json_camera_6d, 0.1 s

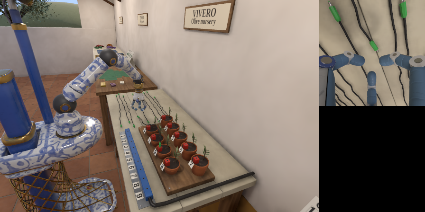R -160 29 1306, -4 90 44, -87 -24 43, 31, tips 0 -23 133, 20 12 133, -20 11 133. Base. Camera 680, 3 -89 -45
{"arm": {"position": [-0.160, 0.029, 1.306], "rotation": [-0.492, 0.363, -0.791, -0.870, -0.243, 0.430], "gripper": 0.031, "thumb": [0.000, -0.023, 0.133], "index": [0.020, 0.012, 0.133], "middle": [-0.020, 0.011, 0.133]}, "base": [0.000, 0.000, 0.000]}

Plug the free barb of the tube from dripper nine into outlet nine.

{"arm": {"position": [-0.159, 0.035, 1.306], "rotation": [-0.485, 0.370, -0.792, -0.874, -0.245, 0.420], "gripper": 0.031, "thumb": [0.000, -0.024, 0.133], "index": [0.020, 0.012, 0.133], "middle": [-0.020, 0.012, 0.133]}, "base": [0.000, 0.000, 0.000]}
